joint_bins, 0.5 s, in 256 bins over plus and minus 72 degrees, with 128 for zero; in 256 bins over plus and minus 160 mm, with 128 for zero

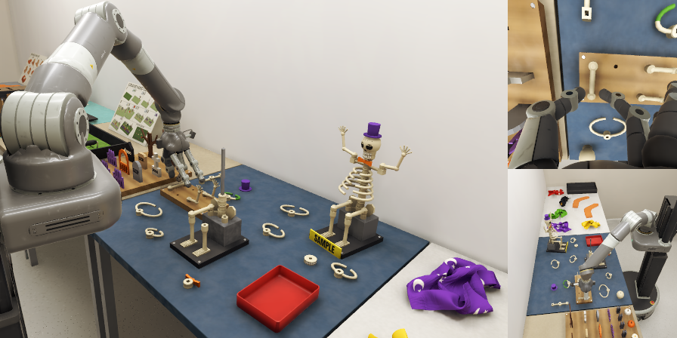R joints -61 60 -20 78 9 51 100, 509 482 81, 5 0 -100, 18 -98 1, 24, tips 0 -25 176, 30 125 157, 0 22 178, -30 125 157. Torso joints 834. Base. Camera -13 -755 636, 54 76 -37, 82 -56 5

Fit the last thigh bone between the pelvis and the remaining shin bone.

130 134 130 126 131 123 128 41 128 128 128 128 128 128 128 128 128 128 128 128 128 128 128 128
